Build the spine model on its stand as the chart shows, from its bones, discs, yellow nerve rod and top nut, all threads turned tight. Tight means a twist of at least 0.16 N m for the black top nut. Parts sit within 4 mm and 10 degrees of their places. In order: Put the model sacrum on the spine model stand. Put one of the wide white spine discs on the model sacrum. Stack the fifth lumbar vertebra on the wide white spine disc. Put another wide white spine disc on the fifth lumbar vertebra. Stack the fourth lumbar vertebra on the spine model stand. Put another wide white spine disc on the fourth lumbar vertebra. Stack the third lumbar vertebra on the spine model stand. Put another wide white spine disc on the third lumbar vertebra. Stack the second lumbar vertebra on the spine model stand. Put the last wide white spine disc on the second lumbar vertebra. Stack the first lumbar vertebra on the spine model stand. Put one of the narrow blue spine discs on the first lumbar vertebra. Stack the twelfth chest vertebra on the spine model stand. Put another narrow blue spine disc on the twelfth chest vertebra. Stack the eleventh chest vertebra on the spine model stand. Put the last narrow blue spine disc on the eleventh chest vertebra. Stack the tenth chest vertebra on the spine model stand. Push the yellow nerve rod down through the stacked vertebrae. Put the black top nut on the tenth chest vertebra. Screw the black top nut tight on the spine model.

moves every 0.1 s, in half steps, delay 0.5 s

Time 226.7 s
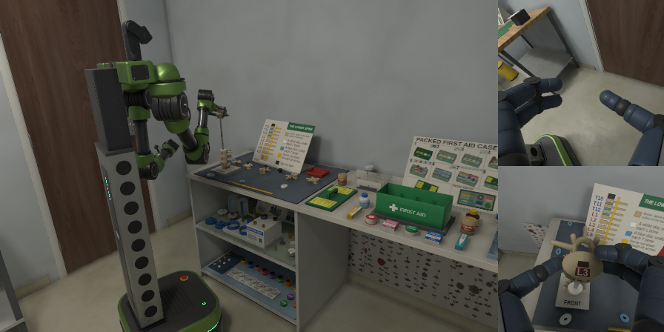C518 R454585751554556563582483445038t500471629i512523629m488530631e428615649 L324661765410543494514543589044t500531629i512470631m488470631e355638669

R499510496
R499510496
hold
hold
hold
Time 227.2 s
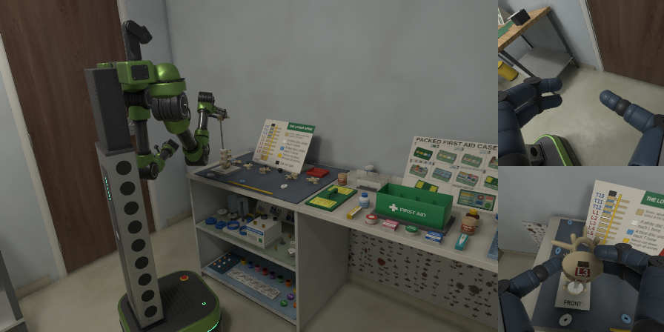C518 R454588751554556563582483445038t500471629i512523629m488530631e428616647 L324661765410543494514543589044t500531629i512470631m488470631e355638669

hold
R499516496
R499536496
R499564496
R500582498
R497596497
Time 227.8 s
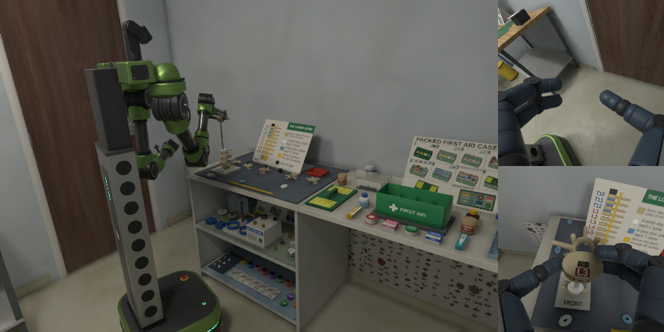C518 R454590751554556563582483445038t500471629i512523629m488530631e428617646 L324661765410543494514543589044t500531629i512470631m488470631e355638669

R497600497
R499604496
R499604496
R499600496
R499592496
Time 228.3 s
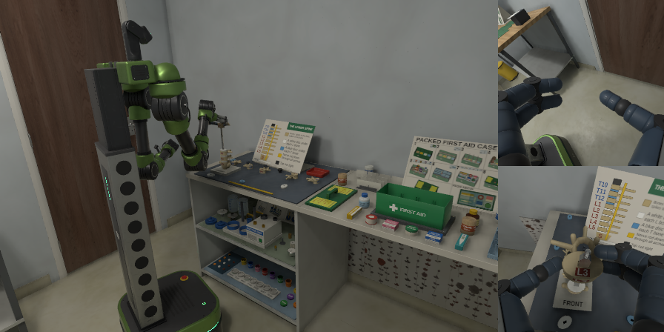C518 R454601751554556563582483445038t500471629i512523629m488530631e427621641 L324661765410543494514543589044t500531629i512470631m488470631e355638669

R499576496
R499556496
R500538498
R498522498
hold
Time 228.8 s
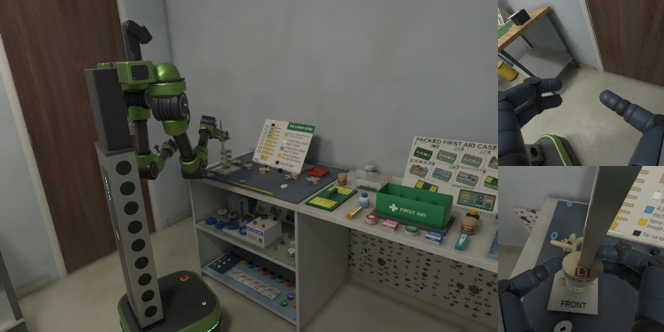C518 R454623751554556563582483445039t500471629i512523629m488530631e425627631 L324661765410543494514543589044t500531629i512470631m488470631e355638669

R497504497
hold
hold
hold
Rt500504499m500494498
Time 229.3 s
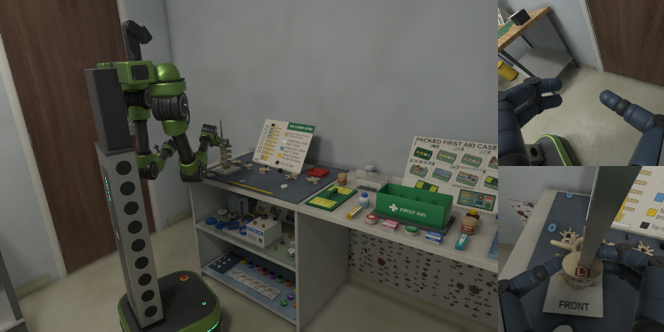C518 R454633751554555563582483445039t500471629i512523629m488530631e424630627 L324661765410543494514543589044t500531629i512470631m488470631e355638669

Rt500501500m500498499 Lt500499500i500501500m500501500
Rt500499500i500501500m500501500
Rt500498500i500502500m500502500
Rt500496500i500504500m500503502
Rt500495502i500505500m500504504
Rt500495504i500509505m500505507
R502498498i500508505m500501503
Rm500499500
Ri500503502
L505498497
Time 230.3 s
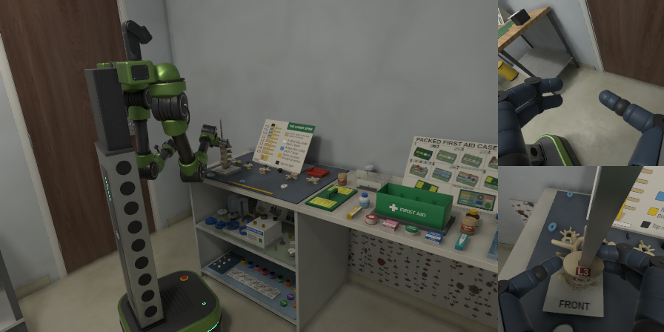C518 R453633751554556563582483445043t500469630i512525629m488533631e424630626 L324661765410543494514543589042t500530629i512471631m488471631e355638669

L529498493500506500500
R499496496 L561498488500514498500
R494492491 L594498481497524497500
R488482484 L618498476497530495500
R483462463502502500500 L629498471497534495500
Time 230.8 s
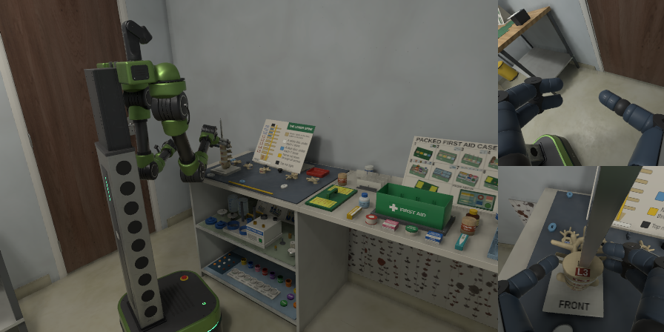C518 R454633751554556563582483445054t500464633i512534634m488536636e424630626 L324661765410543494514543589042t500530629i512471631m488471631e355638669

R487442443503504497500 L633498470497538495500
R513432428507510496500 L634496468497540495500
R545432418511516493500 L633496464497542495500
R573436414513520493500 L633496460496542493500
R587442413512522491500 L632498458496542493500
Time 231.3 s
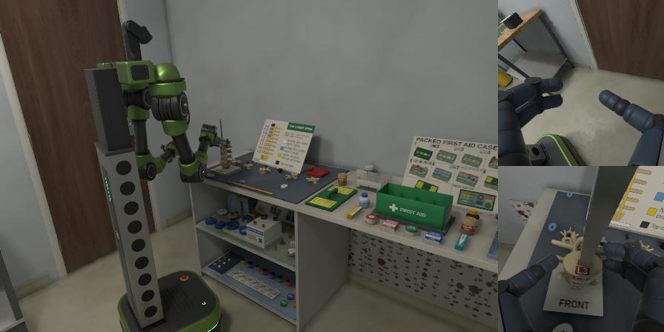C518 R453632750554555563582483445054t500464634i512535635m488535635e424630626 L338661763410544503525543587042t500530629i512471631m488471631e352638666

R591446412514524491500 L631498454496544493500
R591446412514524491500 L630498450498544492500
R591448410514524491500 L629498447498544492500
R590446408514524491500 L627498445498544490500
R588446409514524491500 L626498441498544490500
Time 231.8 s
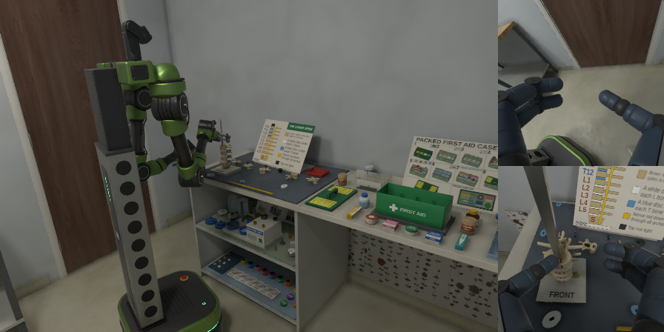C518 R458620736560550562577484439054t500464634i512535635m488535635e423633618 L366660757416547528550544575042t500530629i512471631m488471631e345637666

R588446409514524489500 L624498440500544490500
R586444409514524489500 L623500438500544492500
R586444409514524489500 L623500436500544492500
R587442411514524491500 L623500434500542490500
R587440413514524491500 L621502434502542489500
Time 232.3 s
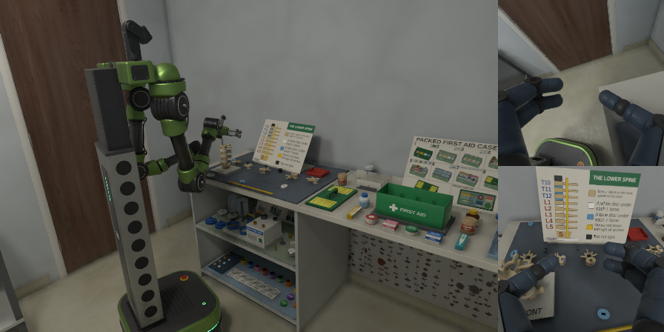C518 R477608718572540556565486425054t500464634i512535635m488535635e425636609 L393660748432552551573542555042t500530629i512471631m488471631e342637672

R587440413514524491500 L623502434502540489500
R587440413514524489500 L621502434502540489500
R585440411514524489500 L621500434500540490500
R582442410514526491500 L621500434500540492500
R582442406514526491500 L618500433500540492500
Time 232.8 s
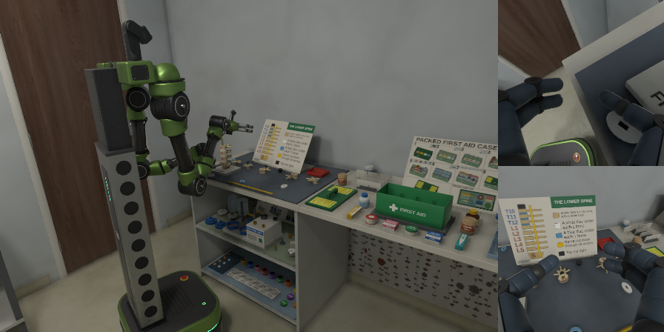C518 R496597699583530546551490415054t500464634i512535635m488535635e427637603 L420660735454555570588537529042t500530629i512471631m488471631e346638678

R580442406514526491500 L618500433500538492500
R579442405514524489500 L618500431500538492500
R578442407514524489500 L618498431501538494500
R571448414512522489500 L615498429501538494500
R560456429510518492500 L613496428501538496500
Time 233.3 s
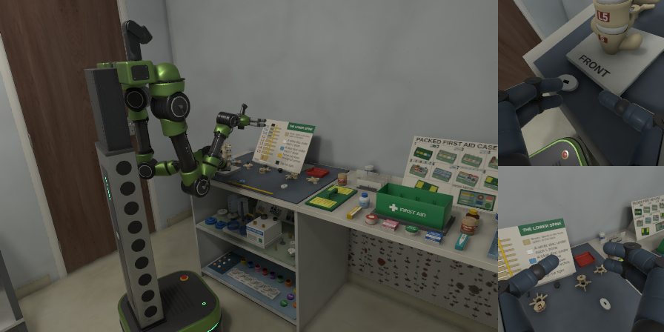C518 R513586682591521536537496407054t500464634i512535635m488535635e431637602 L443661723477556579595531506042t500530629i512471631m488471631e355639680

R537470455 L613494426501538496500
R518484478503508497500 L612492424503538495500
L610490422503538493500
L608490423503538493500
L607488421501538494500
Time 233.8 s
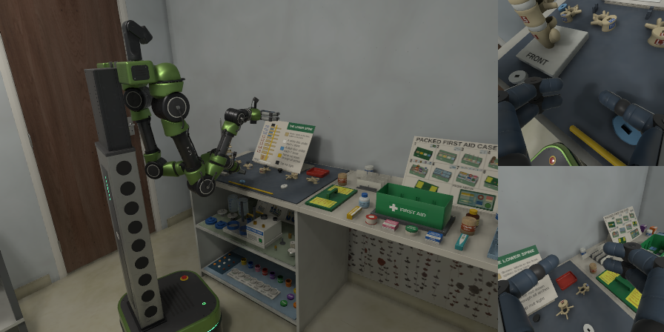C518 R531573661598511520519504402054t500464634i512535635m488535635e437635601 L471661707504556583594527478042t500530629i512471631m488471631e368638678

L607486421501536494500
L607484419503536493500
L605482419503536493500
L605484419502536491500
L601486422502536491500
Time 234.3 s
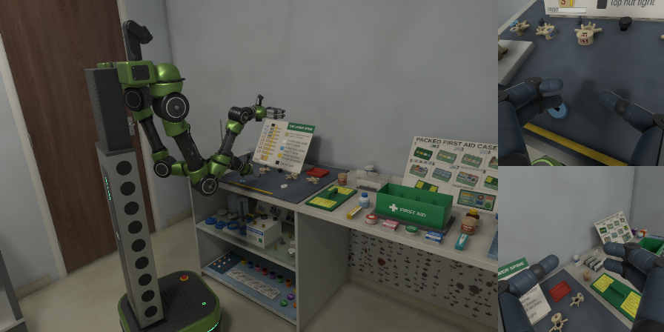C518 R536569655599508514514507401054t500464634i512535635m488535635e440635602 L495660691527553580585525454042t500530629i512471631m488471631e381636674

L593500438502530491500
L577512458501524494500
L549514479
L523508493499508496500
hold
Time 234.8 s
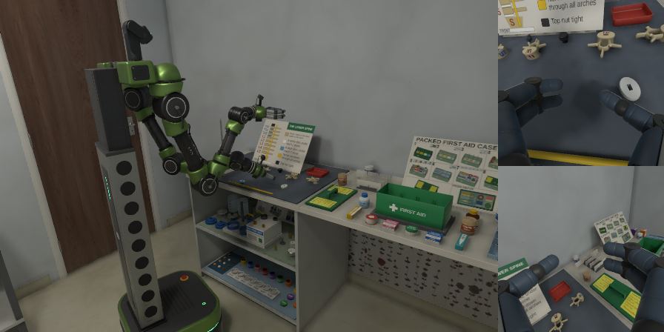C518 R536569655599508514513507401054t500464634i512535635m488535635e440635602 L518657674549550571572523434042t500530629i512471631m488471631e395630669

hold
hold
hold
hold
hold
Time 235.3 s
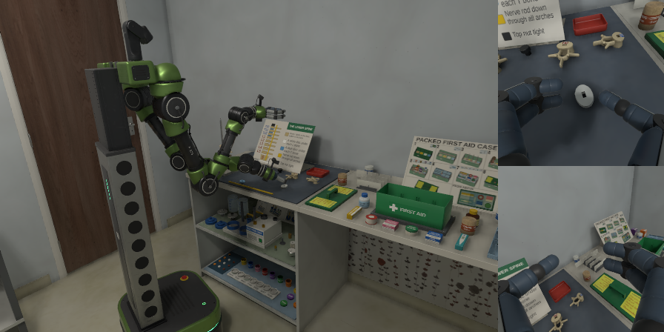C518 R537569655599508514513507401054t500464634i512535635m488535635e440635602 L533658665561547564562521425042t500530629i512471631m488471631e405625666

R494496501 L496498501
R495496503
hold
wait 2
L507514511
L515532519
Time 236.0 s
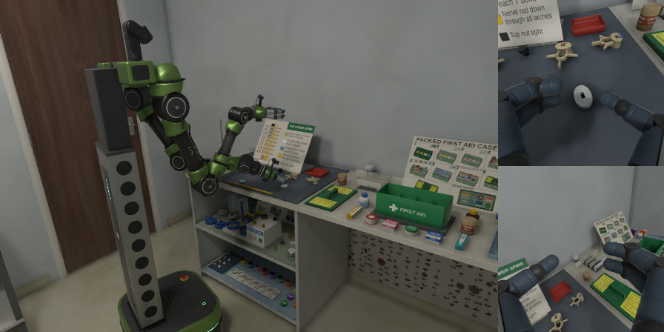C518 R536569655599508514513507401054t500464634i512535635m488535635e440635602 L534658665562547563562520424042t500530629i512471631m488471631e405625666

L522546526
L523552528
L520548524
L515540519
L509528512
L506520509
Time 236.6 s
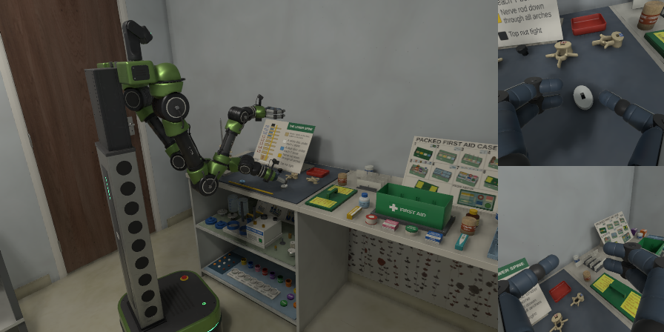C518 R536569655599508514513507401054t500464634i512535635m488535635e440635602 L534660666562547563562520424042t500530629i512471631m488471631e406625667

hold
hold
hold
hold
L496502501t500492501i500508500m500509500
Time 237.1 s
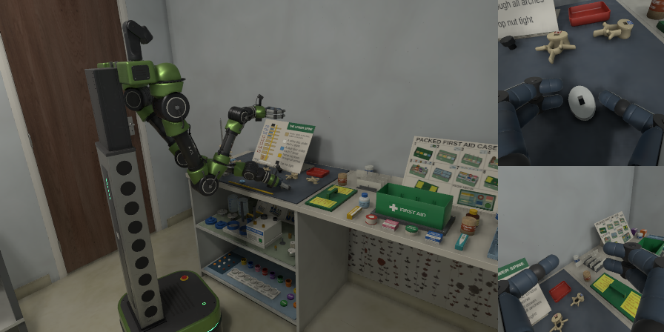C518 R536569655599508514513507401054t500464634i512535635m488535635e440635602 L539670671562547563562520424042t500530629i512471631m488471631e411621667

Lt500499500i500501500m500501500
L497504503500500502500t500496499i500503499m500503499
L497502503t500494497i500505498m500504498
Lt500493498
Lm500505499
Lm500505499
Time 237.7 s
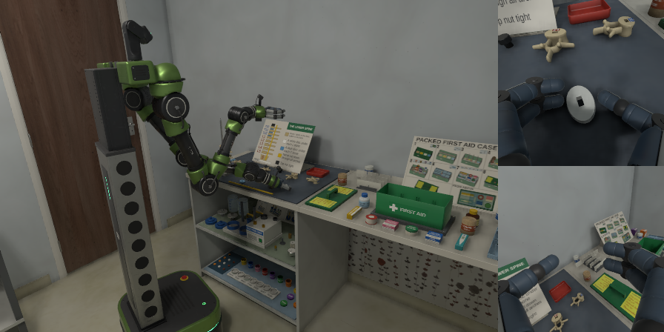C518 R536569655599508514513507401054t500464634i512535635m488535635e440635602 L540671671562547563562520424040t500529629i512472631m488472631e412620667

Li500502500
Lt500496499m500506499
hold
Li500501500
hold
hold
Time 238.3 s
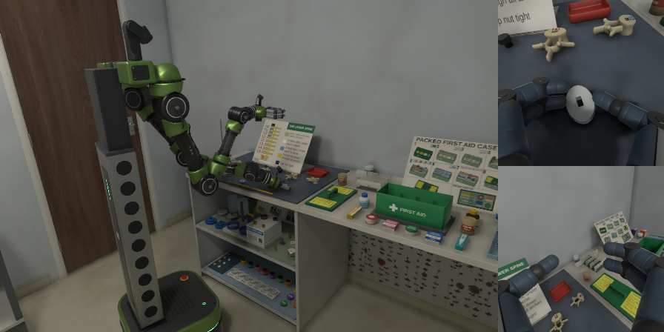C518 R536569655599508514513507401054t500464634i512535635m488535635e440635602 L540672671562547563561521424027t500522628i512480629m488476630e412620667

L498492500
L497482503
L497458505500498500500t500497499
L494434511500496500500t500499500i500499501m500505499
L489412531500488502500i500498501
L480402556498480502500t500499500
L470404576499474504500
L460412587499470506500
L451418595499466506500t500497499i500501500
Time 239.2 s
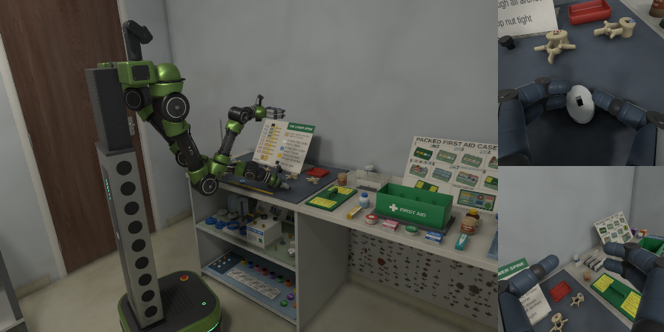C518 R536569655599508514513507401054t500464634i512535635m488535635e440635602 L540670671562547563562521424026t500522628i512481629m488476631e411621668

L446422596499464504500m500505498
L442426597499462504500t500496498
L439428595499462504500t500495498i500502500m500506498
L437428596500462502500
L435430596500462502500m500506497
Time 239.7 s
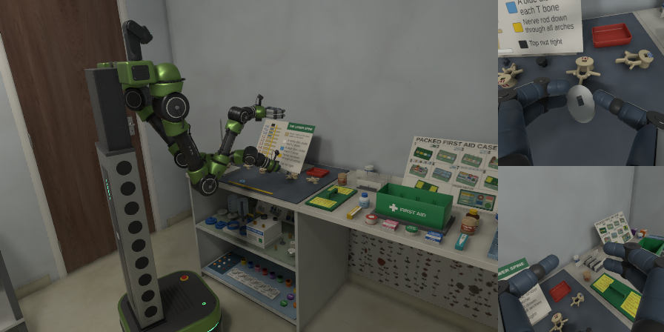C518 R536569655599508514513507401054t500464634i512535635m488535635e440635602 L536653681553549569569522431028t500523629i512480630m488476631e409623670

L435430596502462502500t500495498i500501499m500507497
L435428594504462501500
L435426592504462501500
L434424589506460501500
L428420580505460503500
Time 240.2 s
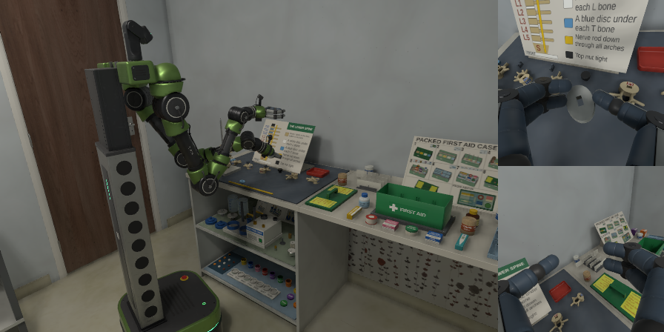C518 R536569655599508514513507401054t500464634i512535635m488535635e440635602 L525637701533551579583524450026t500522629i512481630m488476631e408624675

L423418568505458503500
L417414558503458503500
L410412549503458503500
L407412541500458502500
L404414538500460500500
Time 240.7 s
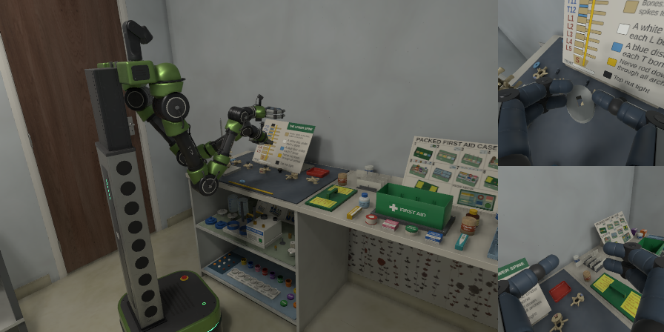C518 R536569655599508514513507401054t500464634i512535635m488535635e440635602 L510621723508550586594525477025t500522629i512483629m488476631e410623679

L400418537502462500500
L398422539502464498500
L394426540503466497500
L391432543503468495500
L387440544505470495500
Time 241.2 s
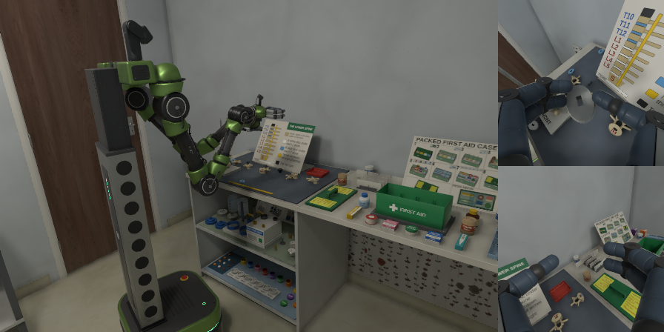C518 R536569655599508514513507401054t500464634i512535635m488535635e440635602 L493604736482548586596527505025t500522629i512483629m488476631e414620683

L387452544505472495500
L401474534505476497500
L420494526503480497500
L448508516
L471514508502492500500t500497500i500499501
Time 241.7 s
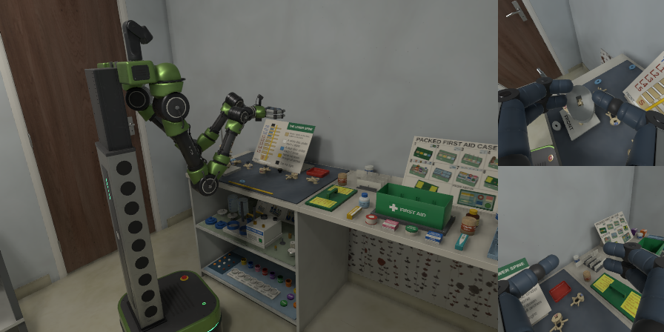C518 R536569655599508514513507401054t500464634i512535635m488535635e440635602 L473589743463548580593525527025t500522629i512483629m488476631e416618687

Lt500499500i500498501m500505498
hold
hold
hold
L498502498
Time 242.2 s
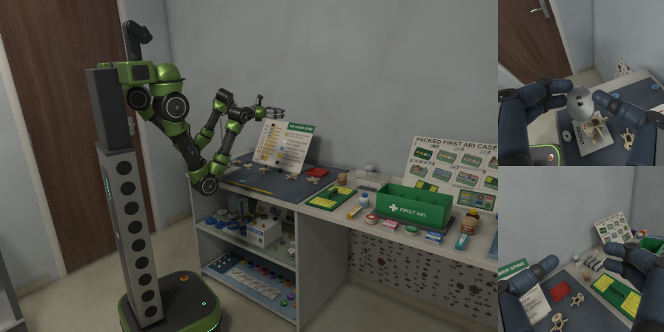C518 R536569655599508514513507401054t500464634i512535635m488535635e440635602 L452583751451548573587521544025t500522629i512483629m488476631e412621691

L498506498498496498500
L500510498
L500508500
L498508500500498500500
L498510498
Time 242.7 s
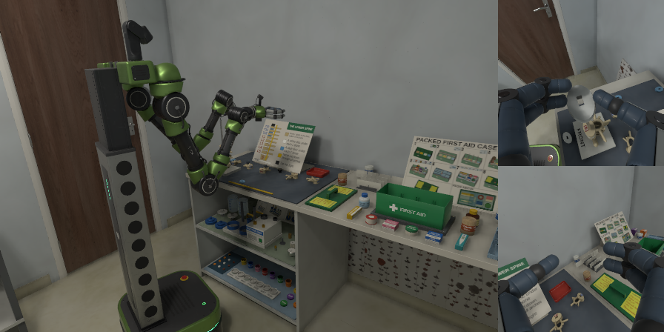C518 R536569655599508514513507401054t500464634i512535635m488535635e440635602 L451584751450547573586521546027t500523629i512481629m488477631e411622691

L496512499
L498512498
L498512500
L498514500
L498514500
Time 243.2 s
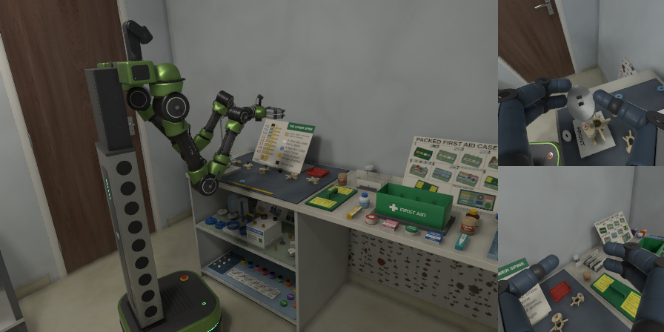C518 R536569655599508514513507401054t500464634i512535635m488535635e440635602 L451586751449548571586521547027t500523629i512481629m488477631e410622691

L498514498
L498512498
L498510498
L498508498
hold
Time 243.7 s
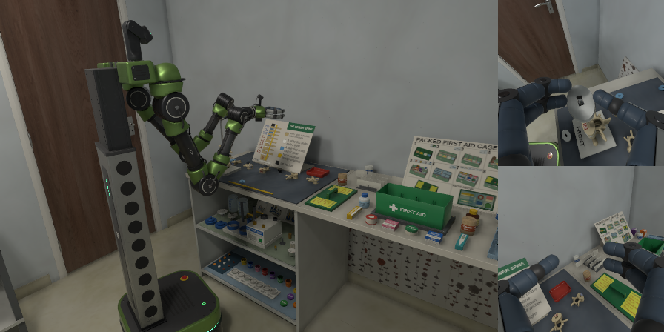C518 R536569655599508514513507401054t500464634i512535635m488535635e440635602 L451589751449548571585521548027t500523629i512481629m488477631e409623691

hold
hold
hold
L496510501
L496526501
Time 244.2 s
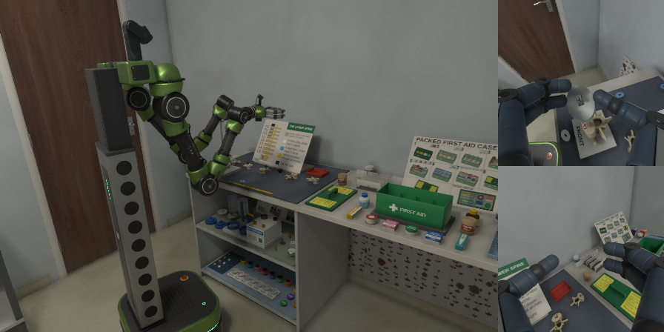C518 R536569655599508514513507401054t500464634i512535635m488535635e440635602 L451592751449548571585521548027t500523629i512481629m488477631e407624690

L496544501
L498558498
L498568498
L498574498
L498578500
L498578500
